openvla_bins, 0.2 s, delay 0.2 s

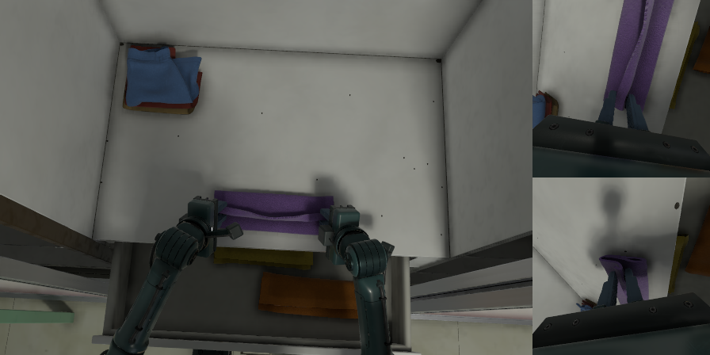R 129 89 1119, -24 -27 93, -6 96 27, 15. L -99 74 1114, 29 -25 92, -6 96 28, 20. Base. Camera 1916, 1 -27 -96

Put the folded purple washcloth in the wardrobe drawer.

128 133 125 116 129 128 72 128 133 126 116 129 128 71 128 128 128
